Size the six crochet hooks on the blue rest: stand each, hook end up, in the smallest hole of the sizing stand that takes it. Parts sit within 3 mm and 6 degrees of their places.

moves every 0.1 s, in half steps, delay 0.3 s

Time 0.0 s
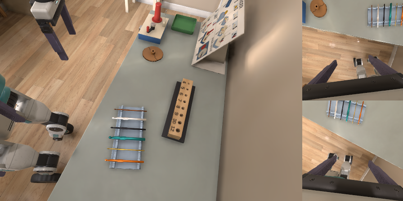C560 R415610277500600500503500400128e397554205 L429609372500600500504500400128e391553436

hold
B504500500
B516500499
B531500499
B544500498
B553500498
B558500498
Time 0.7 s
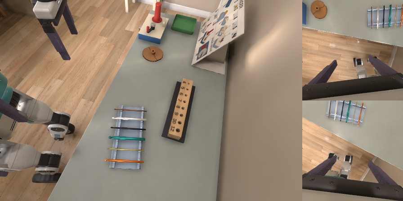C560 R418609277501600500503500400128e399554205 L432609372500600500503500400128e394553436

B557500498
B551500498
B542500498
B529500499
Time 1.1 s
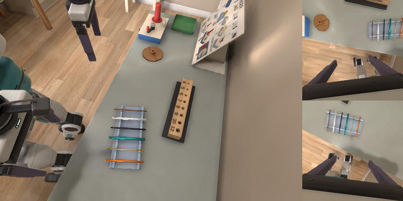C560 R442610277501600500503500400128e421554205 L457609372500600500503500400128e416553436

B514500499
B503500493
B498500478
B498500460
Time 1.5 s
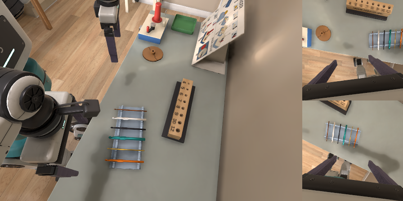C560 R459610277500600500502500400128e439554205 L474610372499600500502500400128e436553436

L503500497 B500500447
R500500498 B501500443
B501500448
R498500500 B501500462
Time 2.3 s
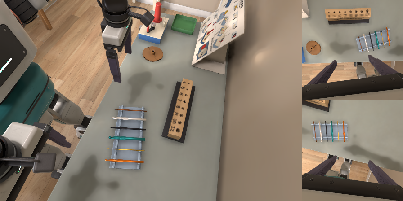C560 R446610260501600500480500402128e413554194 L482609348500600500480500402128e460553420

hold
hold
hold
R497500497500506500500 L517514508504494493460
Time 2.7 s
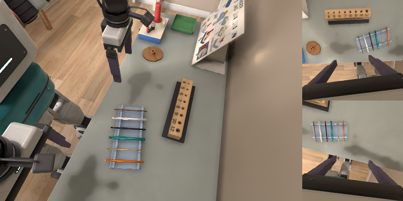C560 R447610260500600500480500402128e412554194 L482609349500600500480500402128e460553420

R491498494502512498500 L533532517508488483460
R484496490504520499500 L544548524509480475460
R478494489504526499500 L549560527508474471500
R474496486504530499500 L542566523505468468460
R475496484506530499500 L531564519500466469460
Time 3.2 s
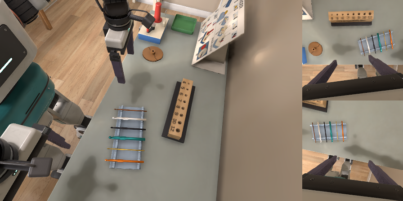C560 R446610259501600501476501403128e411555193 L486613351506600503485504401128e461553420

R475494484507532497500 L517560508495464474460
R474494486507532497500 L506554499490462478460
R476494487504530499500 L501546494488462481477e507512495
R478496487504526501500 L498538489485460483500e510512492
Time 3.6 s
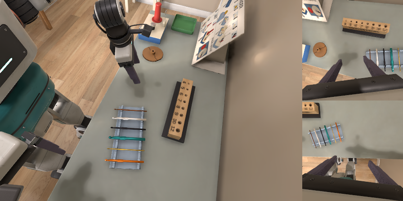C560 R440609257503600504456505411128e403556189 L495626356526596510509508401076e461558422

R484498490504518501500 L497530483481460486500
R489498494502512500500 L498526479480460488500
L501518476478460489500
L503514474478462489500
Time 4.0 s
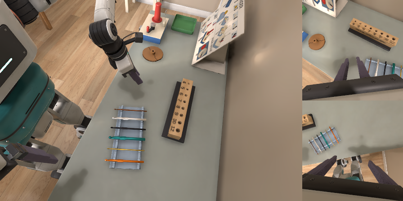C560 R435607254506600508437510423128e394558186 L496637355537592511538496408031e463562421

L505512475477462491500
R500500500500500500500 L506508473477460493500
L508504471477460493500
L510504472477460493500
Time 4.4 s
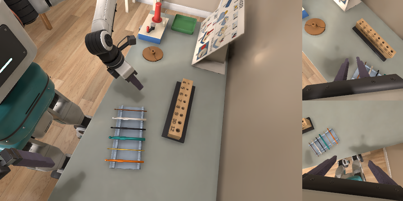C560 R434607253506599508433510427128e392559185 L496641349542590509562478425031e466566417

L513504470477460493500
L511502468477462495500
L511500466477462495500e513506476
L511498466478460495500
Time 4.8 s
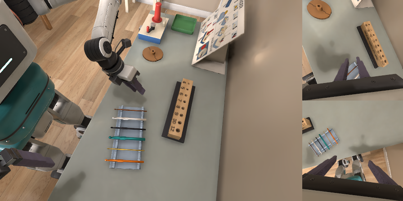C560 R434607253506599508433510427128e392559185 L497643343545589506580463452031e469570413

L509500465478460497500
L508500465476462497500
L508498465476462497500
L508498465478460499500
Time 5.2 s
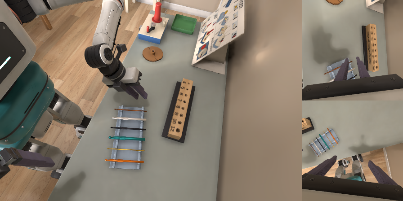C560 R434607253506599508433510427128e392558185 L500643336546589505588455485031e472571407

L506498464478460499500
L504500464478460499500
L500500463477460501500
L498500461477460503500
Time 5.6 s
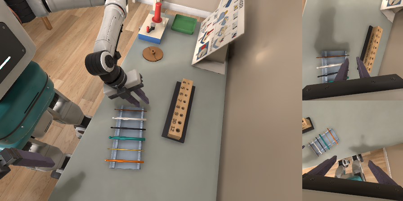C560 R434607253506599508433510427128e392558185 L501643328546589503587455520031e474575401

L496500462479460504500e508510465
L493502464479460504500e507508469
L490502461480460506500
L488502461480460506500
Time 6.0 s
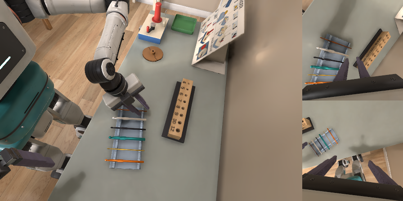C560 R434607253506599508433510427128e392558185 L501643320544590502576462553031e476579394

L484504462480460506500
L481506463482460508500
L477506462483458511500
L475506462483458511500
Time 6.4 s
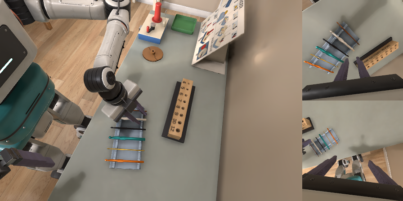C560 R434607253506599508433510427128e392559185 L499643312539592501557475578031e477581386

L473508466485460511500
L470510467485462511500
L473518472490468510500
L482526480492476509500
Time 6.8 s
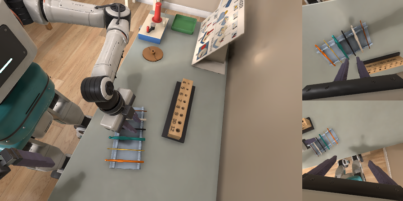C560 R434607253506599508433510427128e392559185 L494644303532595500530490595031e477585378

L490526490495488505500
L497522497
L498512500500500500500
L500504500
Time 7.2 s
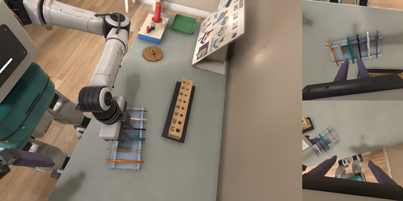C560 R434607253506599508433510427128e392559185 L489648297524597499507499600031e476590373

hold
hold
hold
hold
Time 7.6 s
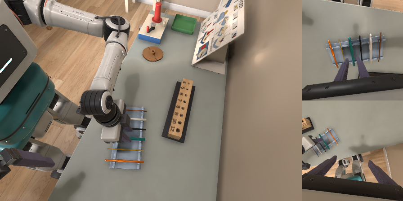C560 R434607253506599508433510427128e392559185 L488651297524597499505500600031e476592373

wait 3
L500514500500498500497
L500528500500498500497
L500532500
L502530500
L500534500
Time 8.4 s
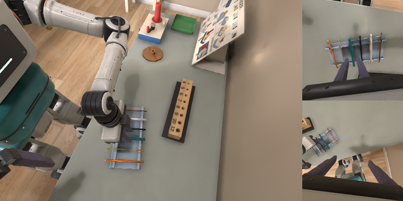C560 R434607253506599508433510427128e392559185 L488653297524597499504500600031e476592373

L500538500
L500528500
L500514500
hold
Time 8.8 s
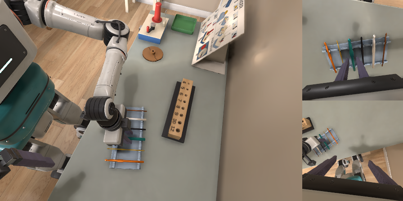C560 R434607253506599508433510427128e392559185 L488660297524597499504500600028e475596373

hold
L500500500500500500472
hold
hold
hold
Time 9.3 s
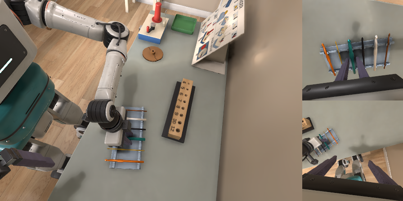C560 R434607253506599508433510427128e392559185 L488663297524597499504500600028e474597373

hold
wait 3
L500488500
L502474500498500500500
L506462501495496503500
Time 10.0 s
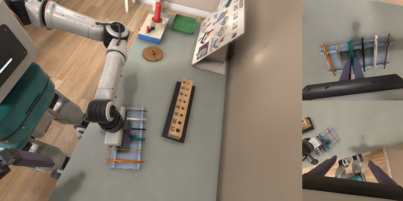C560 R434607253506599508433510427128e392559185 L488663297524597499504500600011e474597373

L510456502492492509500
L518456502487486514500
L524460501482482517500
L528464502480480518500
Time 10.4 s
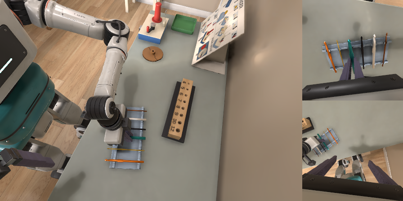C560 R434607253506599508433510427128e392559185 L489658297523597498503502600011e475595374

L528466502479478520500
L528468504479478520500
L530468504479478520500
L528466502479478520500
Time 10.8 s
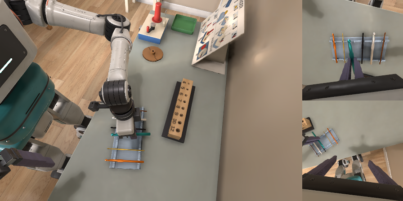C560 R434607253506599508433510427128e392559185 L494649297512599488490513599011e476594379

L528466502479478520500
L528472502477478520500
L530476502477478520500
L530484504479478520500
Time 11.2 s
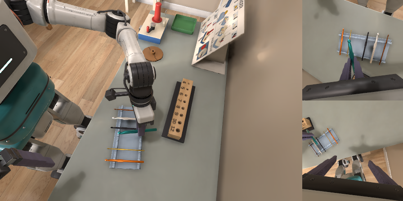C560 R434607253506599508433510427128e392559185 L500642298499596474470525592011e475594385

L528488502480478518500
L528494504480478518500
L530494504479478520500
L530494504477478520500
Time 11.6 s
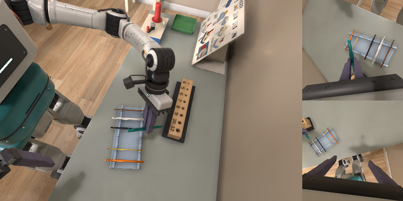C560 R434607253506599508433510427128e392559185 L506637299490590458451533581011e474595389

L528496502477478520500
L528494504479478520500
L530494502479478520500
L530494502480478518500
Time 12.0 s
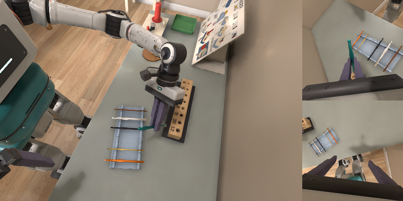C560 R434607253506599508433510427128e392559185 L513635299486580442434536566011e473599392

L528494502478478518500
L528494504477478520500
L530494504479478520500
L530494504479478520500
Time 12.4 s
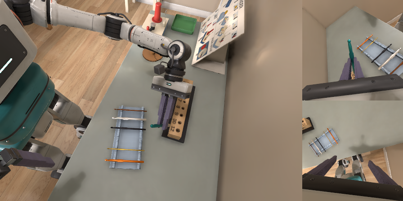C560 R434607253506599508433510427128e392559185 L519634300485568428419533548011e471603394

L530494504479478520500
L530494504477478520500
L530494504477478520500
L530494502479478520500
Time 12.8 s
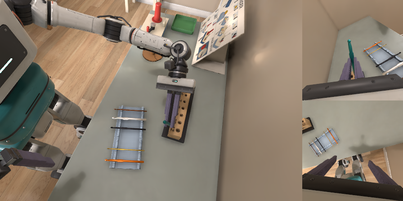C560 R434607253506599508433510427128e392559185 L525632300489553416408526529011e469607395

L530494502479480520500
L528496504480480518500
L524500503482482517500
L518506502487486512500
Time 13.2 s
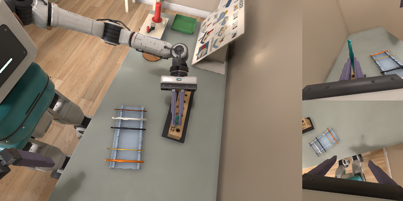C560 R434607253506599508433510427128e392559185 L532631301496537407401513509011e466612395

L510516502492492507500
L506520501
L502522500
L500516500
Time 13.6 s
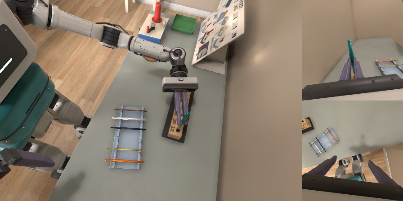C560 R434607253506599508433510427128e392559185 L537631302505525403400501496011e464616395

L498510500
hold
hold
hold
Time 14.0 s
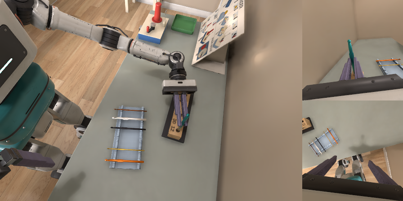C560 R434607253506599508433510427128e392559185 L538635302506524403400500494011e464617393

L500504500
L500508500
L498510500
L498510500
L500510500
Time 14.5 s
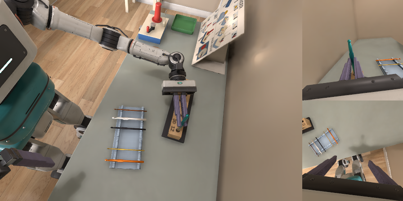C560 R434607253506599508433510427128e392559185 L538636302506524403400500494011e463618393

L500510500
hold
L500502500
hold
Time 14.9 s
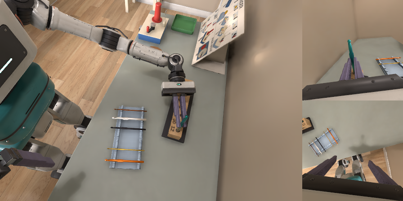C560 R434607253506599508433510427128e392559185 L538638302506524403400500494011e463618393

hold
L500512500
L500526500
L500534500
L500534500
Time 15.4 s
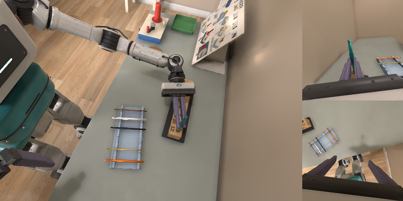C560 R434607253506599508433510427128e392559185 L538639302506524403400500494011e463618392

L500526498
L500516500500500500510
L500508500
hold
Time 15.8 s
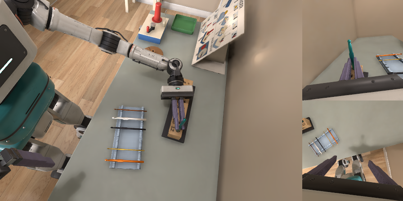C560 R434607253506599508433510427128e392559185 L538646302506524403400500494011e463620390

hold
L500500502
L499496512
L497492524
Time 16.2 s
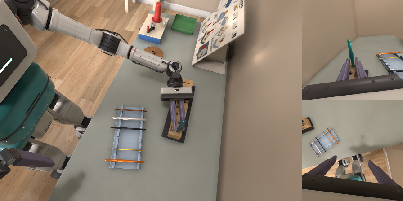C560 R434607253506599508433510427128e392559185 L538648302506524403400500494021e463620389

L496486540
L493482550502502498500
L487482542508508491500
L478484526513514486500
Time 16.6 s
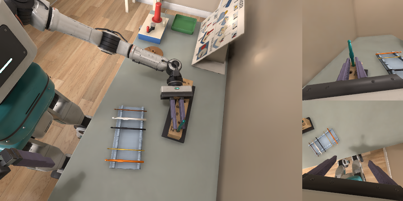C560 R434607253506599508433510427128e392559185 L537647304506524403400500494021e462620391

L475486513518518483500
L472486504520522482500
L471488502523524480500
L469490502523524480500
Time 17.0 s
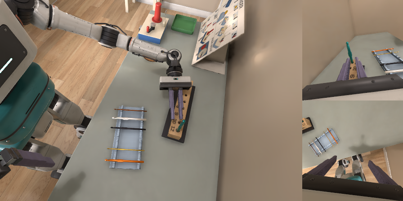C560 R434607253506599508433510427128e392559185 L535644313502529404400506500021e461618399

L471490504521522480500
L471488502521522480500
L471488502523522480500
L473488502523522480500
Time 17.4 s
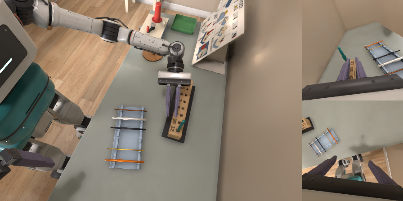C560 R434607253506599508433510427128e392559185 L528641314492545411404520518021e464613402

L471490502521522480500
L471492502521522480500
L471494504523524480500
L472498504521524480506
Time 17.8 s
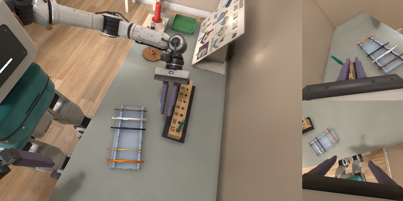C560 R434607253506599508433510427128e392559185 L522638315487560421412530538021e466607404

L471506502521522480500
L471512504523522480500
L471514504523522480500
L471514502521522480500e503496495
